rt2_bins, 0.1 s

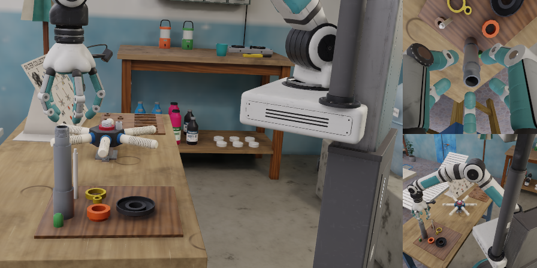R 440 487 234, 0 0 -100, -40 92 0, 59, tips 0 -37 147, 36 -12 147, 22 30 147, -22 31 147, -36 -12 146. Base. Camera -267 1235 482, 44 -85 -27, -88 -47 6

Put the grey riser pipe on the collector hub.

0 129 133 128 129 129 139 159 128 128 128 128 128 128 128 128 128 128 128 128 128 128 128 128 128 128
